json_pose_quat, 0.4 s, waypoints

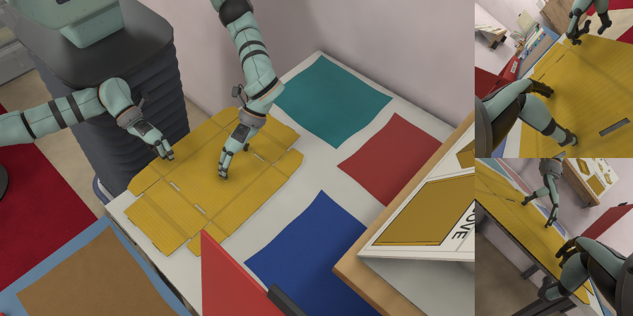R 319 -74 2, 36 0 -93, 93 2 36, 28, tips 13 12 90, 13 67 92, 5 37 63. L 459 39 13, 1 -3 -100, -16 99 -3, 81, tips 13 9 103, 18 -89 104, 3 -90 105. Base. Camera 851 -334 780, -42 41 -81, 71 71 -1
{"right": {"position": [0.319, -0.074, 0.002], "rotation": [0.128, 0.688, 0.702, 0.127], "gripper": 0.028, "thumb": [0.013, 0.012, 0.090], "index": [0.013, 0.067, 0.092], "middle": [0.005, 0.037, 0.063]}, "left": {"position": [0.459, 0.039, 0.013], "rotation": [0.004, -0.082, 0.997, -0.013], "gripper": 0.081, "thumb": [0.013, 0.009, 0.103], "index": [0.018, -0.089, 0.104], "middle": [0.003, -0.090, 0.105]}, "base": [0.000, 0.000, 0.000]}

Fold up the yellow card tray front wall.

{"right": {"position": [0.325, -0.074, -0.006], "rotation": [0.127, 0.688, 0.703, 0.128], "index": [0.013, 0.066, 0.092]}, "left": {"position": [0.459, 0.039, 0.008], "rotation": [0.000, -0.081, 0.997, -0.003], "gripper": 0.080, "thumb": [0.014, 0.005, 0.104], "middle": [0.003, -0.090, 0.106]}}
